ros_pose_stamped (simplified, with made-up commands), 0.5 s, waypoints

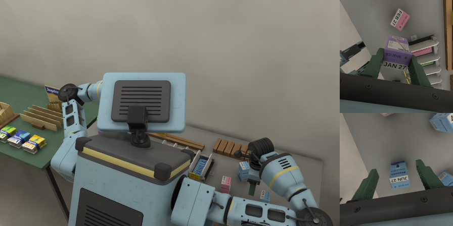R 335 -379 125, 1 0 -100, 100 5 1, 72. L 365 182 212, 0 0 -100, 85 -52 0, 46. Base. Camera -495 -457 1104, 70 38 -61, 44 -90 -5
right_pose: {position: {x: 0.3354, y: -0.3788, z: 0.1249}, orientation: {x: 0.691, y: 0.723, z: 0.003, w: 0.001}}
right_gripper: {position: 0.0722}
left_pose: {position: {x: 0.3650, y: 0.1825, z: 0.2118}, orientation: {x: -0.873, y: -0.488, z: -0.001, w: 0.002}}
left_gripper: {position: 0.0461}
base: {forward: 0.0000, left: 0.0000, turn_left: 0.000}

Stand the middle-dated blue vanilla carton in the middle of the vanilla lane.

right_pose: {position: {x: 0.3342, y: -0.4262, z: 0.1169}, orientation: {x: 0.691, y: 0.723, z: -0.001, w: 0.004}}
left_pose: {position: {x: 0.3821, y: 0.0571, z: 0.2118}, orientation: {x: -0.991, y: -0.136, z: 0.002, w: 0.000}}
left_gripper: {position: 0.0439}
base: {forward: 0.0000, left: -0.0001, turn_left: 0.000}
